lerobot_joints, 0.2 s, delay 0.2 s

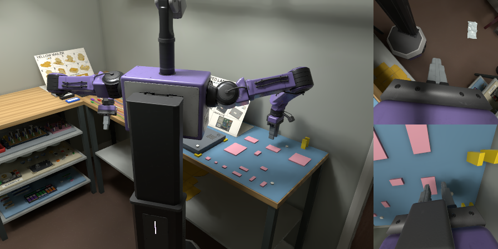R joints 146 71 1 102 -61 -63 -31, 418 -476 66, -1 1 -100, 89 -46 -1, 28. L joints 109 95 46 115 -44 -121 72, 250 423 80, -56 -9 -83, -17 99 1, 0. Torso joints 842. Base. Camera -1069 -350 840, 87 21 -45, 24 -97 1
{"right_j1.pos": 146.1, "right_j2.pos": 70.9, "right_j3.pos": 0.8, "right_j4.pos": 102.3, "right_j5.pos": -61.4, "right_j6.pos": -63.1, "right_j7.pos": -31.2, "right_grip.pos": 30, "left_j1.pos": 108.9, "left_j2.pos": 95.2, "left_j3.pos": 45.7, "left_j4.pos": 115.2, "left_j5.pos": -44.0, "left_j6.pos": -120.6, "left_j7.pos": 71.9, "left_grip.pos": 0, "t1.pos": 841.7, "forward.pos": 0.0, "left.pos": 0.0, "turn_left.pos": 0.0}

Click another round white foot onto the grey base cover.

{"right_j1.pos": 138.6, "right_j2.pos": 71.9, "right_j3.pos": 7.0, "right_j4.pos": 89.9, "right_j5.pos": -55.9, "right_j6.pos": -64.7, "right_j7.pos": -39.7, "right_grip.pos": 30, "left_j1.pos": 108.9, "left_j2.pos": 95.1, "left_j3.pos": 45.5, "left_j4.pos": 115.0, "left_j5.pos": -44.3, "left_j6.pos": -120.2, "left_j7.pos": 71.6, "left_grip.pos": 0, "t1.pos": 843.0, "forward.pos": 0.0, "left.pos": 0.0, "turn_left.pos": 0.0}
